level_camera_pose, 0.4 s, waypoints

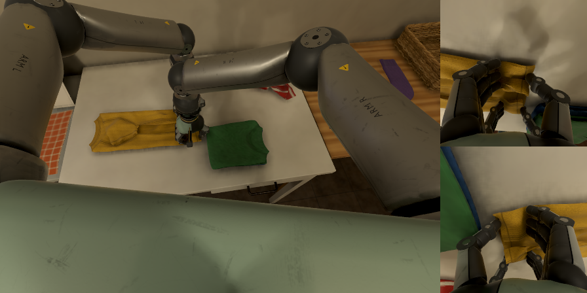R -107 657 359, -7 100 5, -99 -6 -12, 43, tips 0 -31 144, 23 30 146, 0 29 146, -23 30 147. L -124 655 475, -4 100 -8, 99 5 11, 43, tips 0 31 145, 23 -30 146, 0 -30 146, -23 -30 146. Base. Head 6 64. Camera 1496, 0 90 43, 100 0 0
R473664340493600505401494488043t500500500i500500500m500500500r500500500 L469664369496600492599505511043t500500500i500500500m500500500r500500500 B500500500 E500500

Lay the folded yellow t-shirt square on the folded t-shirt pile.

R473665340493600505401494488028t500509500i500491500m500491500r500491500 L468665369496600491599505511027t500492500i500509500m500510500r500509500
